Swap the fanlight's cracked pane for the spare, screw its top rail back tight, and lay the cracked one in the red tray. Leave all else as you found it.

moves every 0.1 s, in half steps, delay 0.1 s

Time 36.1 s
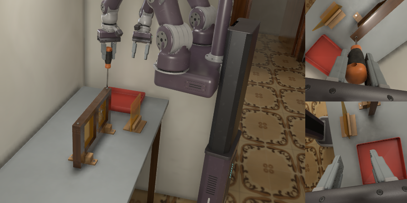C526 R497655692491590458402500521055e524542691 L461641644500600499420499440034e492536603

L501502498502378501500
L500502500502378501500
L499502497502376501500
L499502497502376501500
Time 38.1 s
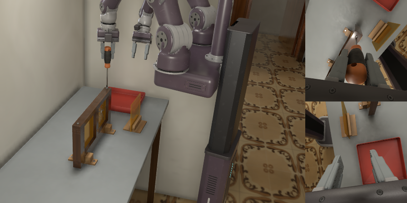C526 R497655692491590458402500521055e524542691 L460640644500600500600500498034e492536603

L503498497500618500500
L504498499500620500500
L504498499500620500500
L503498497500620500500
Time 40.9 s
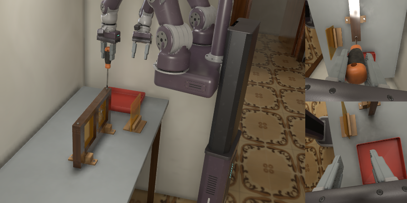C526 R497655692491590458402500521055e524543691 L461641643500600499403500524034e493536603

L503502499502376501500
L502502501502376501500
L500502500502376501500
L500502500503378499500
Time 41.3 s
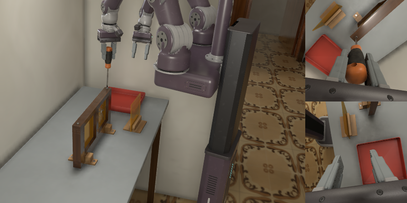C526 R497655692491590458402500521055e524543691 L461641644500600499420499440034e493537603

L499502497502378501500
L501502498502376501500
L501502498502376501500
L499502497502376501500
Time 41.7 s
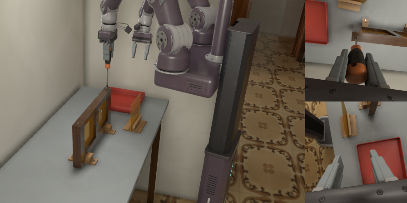C526 R497655692491590458402500521055e524542691 L461641644500600499496499400034e492537603

L499502497502378501500
L499502497500376500500
L499502497499378502500
L499502496499378502500
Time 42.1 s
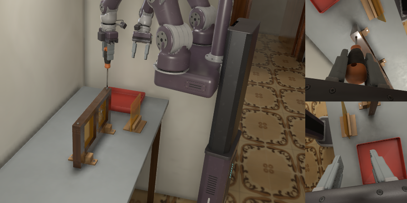C526 R497655692491590458402500521055e524542691 L461641644501600500574499433034e492537603

L499502496501378503500
L499502496502380501500
L499502496500392500500
L499502496500412500500
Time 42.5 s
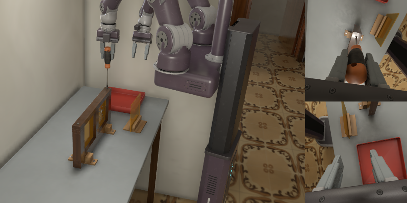C526 R497655692491590458402500521055e524542691 L460641644500600500600500510034e492537603

L501502496500448500500
hold
hold
L501502496500498500500
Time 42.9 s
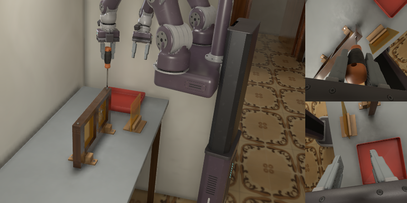C526 R497655692491590458402500521055e524542691 L460641644500600500595500532034e492537603

hold
hold
L501496496500524500500
L501490496499552502500
L503490497499582502500
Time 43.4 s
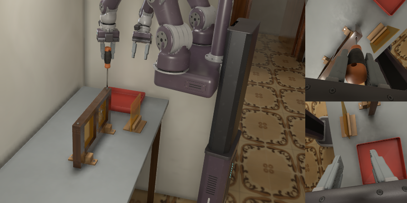C526 R497655692491590458402500521055e524542691 L460640644500600500599500515034e492537603

L503494497500606500500
L503496497500618500500
L503496497500620500500
L503498497500620500500
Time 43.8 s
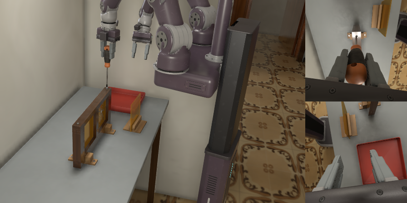C526 R497655692491590458402500521055e524542691 L461640644500600500579500438034e493536602

L503498497500622500500
L503498497500620500500
L503498497500620500500
L504498495500622500500
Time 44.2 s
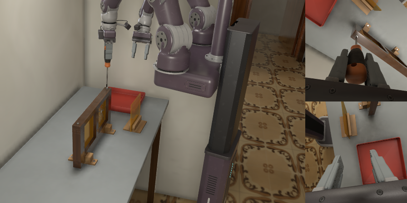C526 R497655692491590458402500521055e524542691 L461640644500600500503500400034e493536602

L502498494498622499500
L502498494498620499500
L501498496500622500500
L501498496500620500500
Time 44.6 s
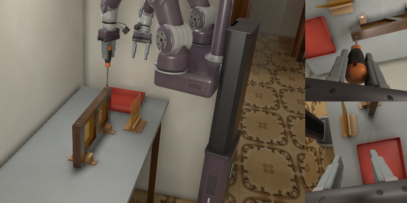C526 R497655692491590458402500521055e524542691 L461640644500600500418500443034e493536602

L501498496500620500500
L499498496500622500500
L499498496502620501500
L499498496500620500500
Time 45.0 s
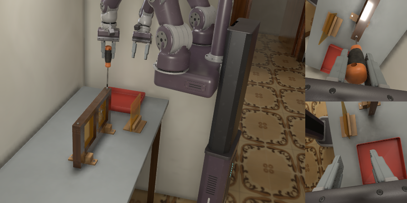C526 R497655692491590458402500521055e524542691 L461640643500600500401500516034e493536602

L499498496499622502500
L499498496499622502500
L501498496502618501500
L501500496500604500500
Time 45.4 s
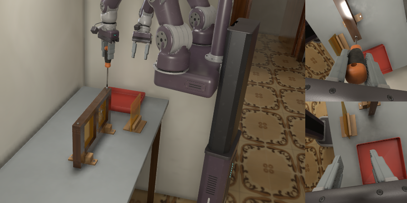C526 R497655692491590458402500521055e524542691 L461640643500600500449500586034e493536602

L501504496500582500500
L501506498500528500500
L501506498502468501500
L503504497500420500500
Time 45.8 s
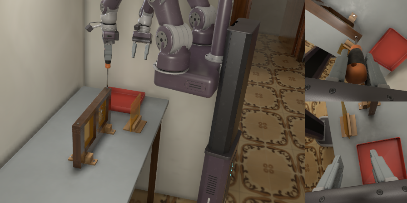C526 R497655692491590458402500521055e524542691 L461641643500600500470500596034e493537602

L503502497500392500500
L503502497501380498500
L501502496503378499500
L503502499503378499500
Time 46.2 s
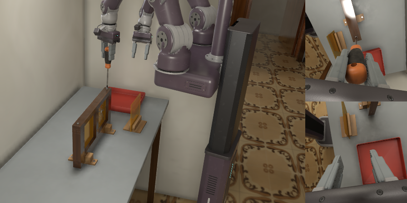C526 R497655692491590458402500521055e524542691 L461641643500600500410500544034e493537602

L503502499500378500500
L503502499500376500500
L503502499502376501500
L501502498502378501500
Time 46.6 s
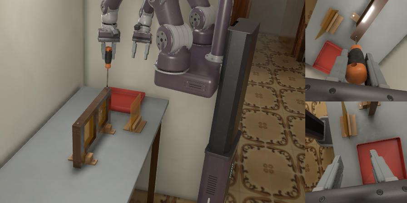C526 R497655692491590458402500521055e524542691 L461641644500600499409499459034e493537603

L501502498503378499500
L498502499503378499500
L500502500502378501500
L500502500500376500500
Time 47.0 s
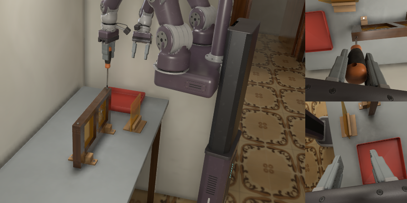C526 R497655692491590458402500521055e524542691 L461641644500600500474500404034e493537603

L501502498502378501500
L499502497502376501500
L499502497502376501500
L499502497500376500500
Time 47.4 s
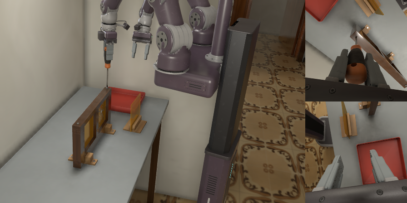C526 R497655692491590458402500521055e524542691 L461641644500600500558500418034e492537603

L499502497500378500500
L499502496500378500500
L499502496500380500500
L500502494500392500500
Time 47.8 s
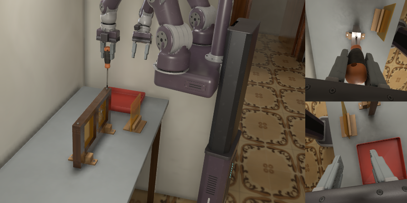C526 R497655692491590458402500521055e524542691 L460641644501600500600499491034e492537603

L500502494500412500500
L501502496500448500500
L501502496499478502500
hold
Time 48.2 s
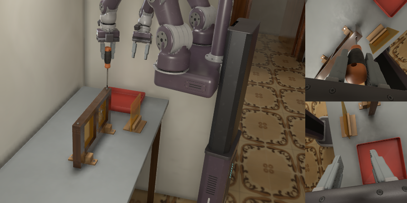C526 R497655692491590458402500521055e524542691 L460641644500600500595500532034e492537603

hold
L501496496500524500500
L501490496500552500500
L501488498500584500500
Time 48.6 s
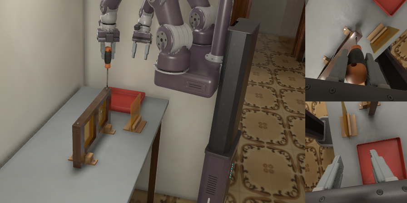C526 R497655692491590458402500521055e524542691 L460640644500600500599500515034e493537602

L503492499500606500500
L503498499500618500500
L503498497500620500500
L503498497500620500500
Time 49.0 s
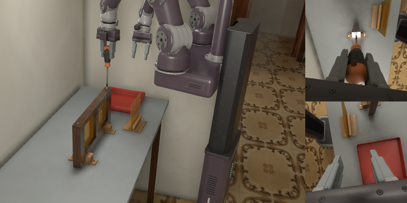C526 R497655692491590458402500521055e524542691 L461639644500600500571500430034e493536602

L503498497500620500500
L503498497500620500500
L503498497500620500500
L501498496500622500500
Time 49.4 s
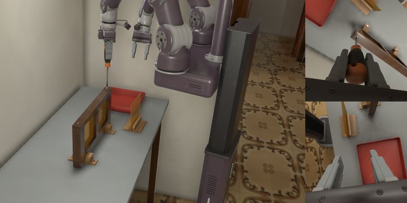C526 R497655692491590458402500521055e524542691 L461640644500600500503500400034e493536602

L501498496500622500500
L501498496500622500500
L502498494500620500500
L502498494500620500500
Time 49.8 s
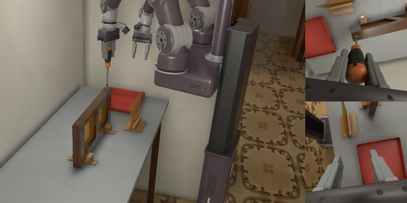C526 R497655692491590458402500521055e524542691 L461640644500600500418500443034e493536602

L502498494500622500500
L501498496500622500500
L499498496502620501500
L499498496502620501500
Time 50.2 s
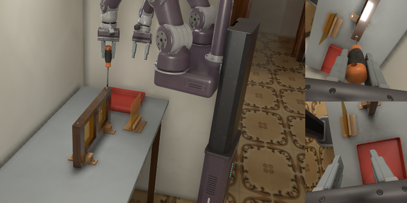C526 R497655692491590458402500521055e524542691 L461640643500600500401500516034e493536602

L499498496499620502500
L499498496499620502500
L501498498500620500500
L501500498500606500500
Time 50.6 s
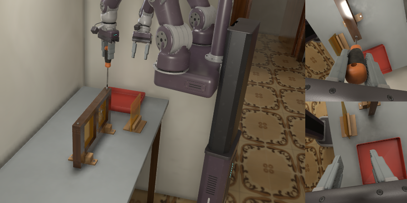C526 R497655692491590458402500521055e524542691 L461640643500600500458500591034e493536602

L501504498502582501500
L501506496502526501500
L502506494500468500500
L503504497500422500500
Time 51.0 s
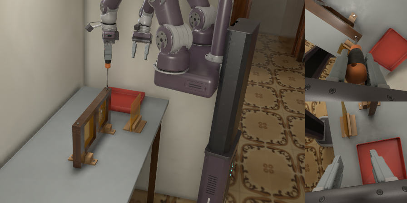C526 R497655692491590458402500521055e524542691 L461641643500600500463500593034e493537602

L503502497500394500500
L503502497501380498500
L503502497503378499500
L503502499503378499500
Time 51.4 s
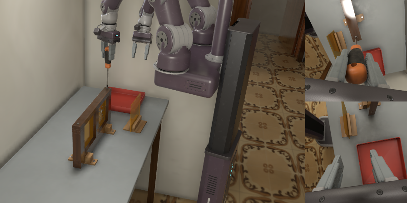C526 R497655692491590458402500521055e524542691 L461641643500600500410500544034e493537602

L503502499501378498500
L503502499501378498500
L503502499502376501500
L503502499502376501500
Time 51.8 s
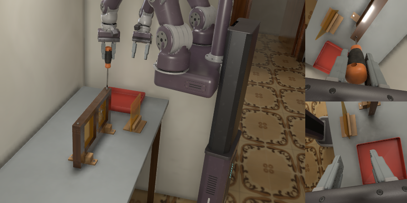C526 R497655692491590458402500521055e524542691 L461641644500600499409500459034e493537603

L501502498502376501500
L499502497503378499500
L498502499502378501500
L500502500502376501500
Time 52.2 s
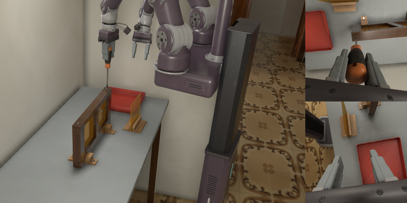C526 R497655692491590458402500521055e524542691 L461641644500600500474500403034e493537603

L501502498502378501500
L499502497502378501500
L499502497502378501500
L499502497502378501500
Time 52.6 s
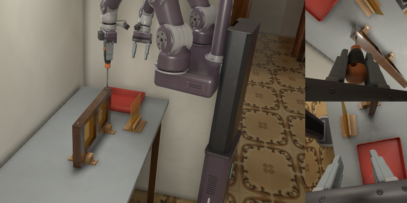C526 R497655692491590458402500521055e524542691 L461641644500600500566500425034e493537603

L499502496502376501500
L499502496500376500500
L499502496500380500500
L499502496500392500500
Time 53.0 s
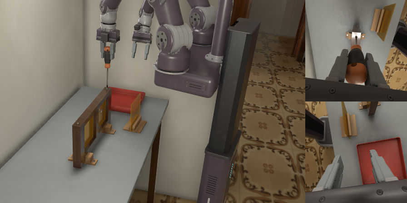C526 R497655692491590458402500521055e524542691 L461641644501600500600499492034e492537602

L499502496500412500500
L501502496499446502500
hold
hold
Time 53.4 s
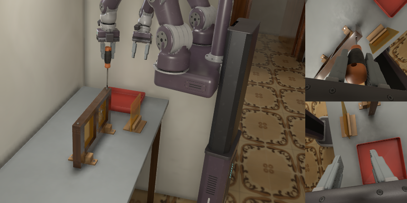C526 R497655692491590458402500521055e524542691 L461641644500600500595500532034e492537603

hold
L499496496500524500500
L501490496500552500500
L501488496500582500500
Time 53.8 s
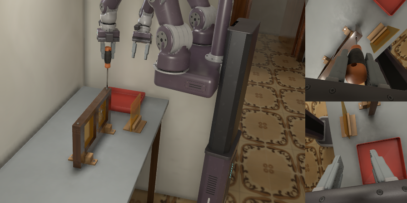C526 R497655692491590458402500521055e524542691 L460640644500600500599500515034e493537602

L503494497500606500500
L503498497500618500500
L503498499500620500500
L503498499500622500500
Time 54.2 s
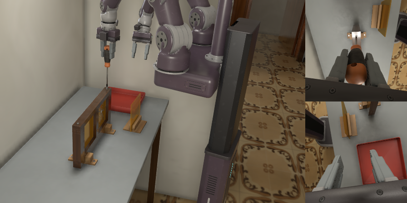C526 R497655692491590458402500521055e524542691 L461639644500600500579500438034e493536602

L503498497500622500500
L504498495500620500500
L503498497500620500500
L503498497500620500500
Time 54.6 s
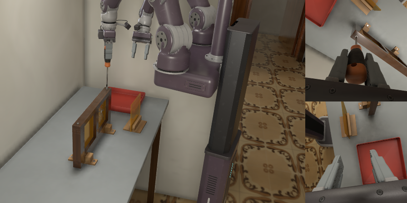C526 R497655692491590458402500521055e524542691 L461639644500600500502500400034e493536602

L501498496500620500500
L502498494500622500500
L502498494500622500500
L502498494500620500500
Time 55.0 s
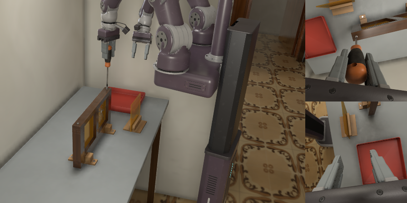C526 R497655692491590458402500521055e524542691 L461639644500600500425500434034e493536602

L501498496500620500500
L501498496499620502500
L499498496499620502500
L499498496500622500500
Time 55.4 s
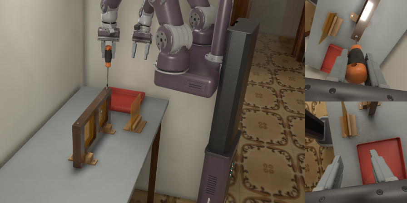C526 R497655692491590458402500521055e524542691 L461639643500600499404500527034e493536602

L499496496500622500500
L499496496500620500500
L501498496500618500500
L501502498502606501500
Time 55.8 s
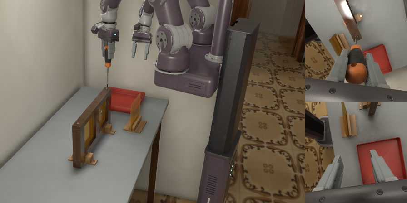C526 R497655692491590458402500521055e524542691 L461639643500600499449501586034e493536602

L501506498502582501500
L501506496500528500500
L501506496500472500500
L503504497500426500500
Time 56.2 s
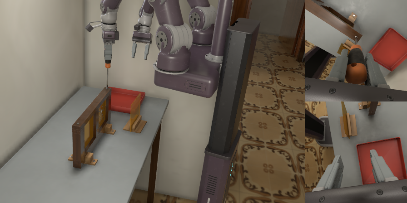C526 R497655692491590458402500521055e524542691 L461641643500600500471500596034e493537602

L503502497500398500500
L503502497501386498500
L501502496503384499500
L503502497503384499500
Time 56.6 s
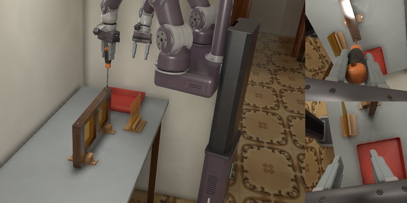C526 R497655692491590458402500521055e524542691 L461641643500600500413500549034e493537602

L503502499502384501500
L503502499500384500500
L501502498501384498500
L501502498503384499500
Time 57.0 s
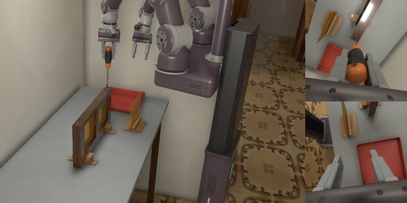C526 R497655692491590458402500521055e524543691 L461640644500600499405500469034e493537602

L501502498502384501500
L501502498502384501500
L500502500502384501500
L500502500502382501500
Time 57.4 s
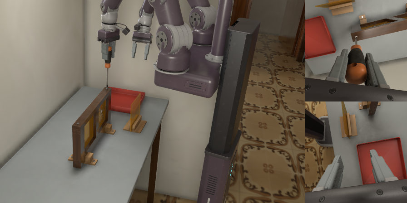C526 R497655692491590458402500521055e524542691 L461640644500600499469500405034e493537602

L501502498500384500500
L499502497502384501500
L499502497502384501500
L499502497502382501500
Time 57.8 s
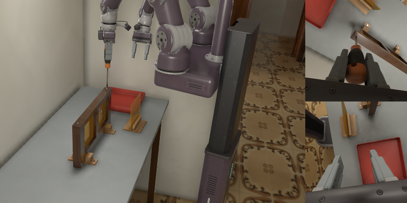C526 R497655692491590458402500521055e524542691 L461640644500600500540500409034e493537603

L499502496500386500500
L499502496500400500500
L499502496500418500500
L501502496500450500500
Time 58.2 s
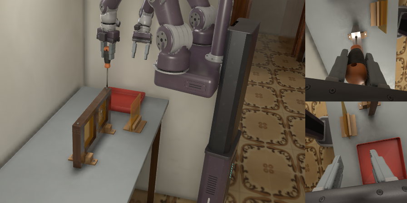C526 R497655692491590458402500521055e524542691 L461640644501600500592499462034e492537602

hold
hold
hold
L501482496
L502464494
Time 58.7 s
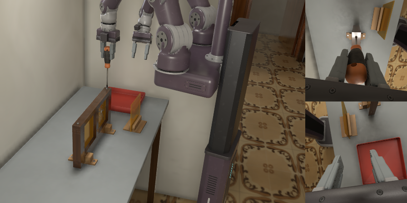C526 R497655692491590458402500521055e524542691 L461640644501600500594499465034e493537602

L500466487500510500500
L498484476500524500500
Re500502500 L493496459500544500500e493482485
L488498443500564500500
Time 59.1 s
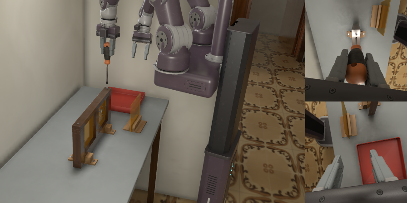C526 R497655692491590458402500521055e524542691 L460635641500600500589500454034e493533599

L485496427499584502500
L485498414499596502500
L485496410500602500500
L484498407498602499500
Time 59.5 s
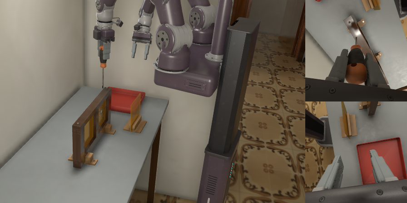C526 R497655692491590458402500521055e524543691 L457635626500600501545501411034e492528590

L482498407497602501500
L482498405497602501500
L482496405497604501500
L482496405497602501500
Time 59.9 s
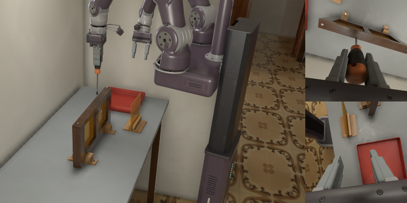C526 R497655692491590458402500521055e524543691 L453635607500600501473501404034e491524580

L482496405497604501500
L483498403498604499500
L481498402498602499500
L480498400497602501500
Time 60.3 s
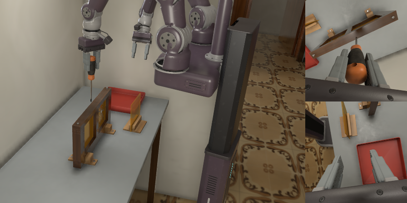C526 R497655692491590458402500521055e524543691 L449635587501600501414501449034e489523570

L482496400497602501500
L483496403497602501500
L484498412497592501500
L487498423497578501500
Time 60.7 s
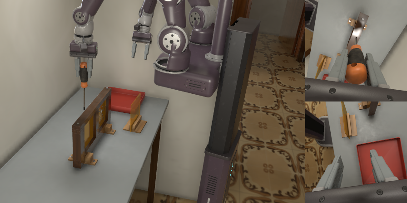C526 R497655692491590458402500521055e524543691 L445635567500600501402500519033e487522561

L490498444499558502500
L493498466499536502500
L497498484498516499500
L500496494498506499500
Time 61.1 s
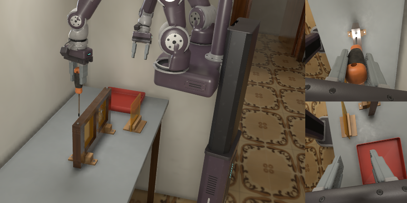C526 R497655692491590458402500521055e524543691 L443635557500600500415500553033e486523557

hold
hold
L503506499
L501514498
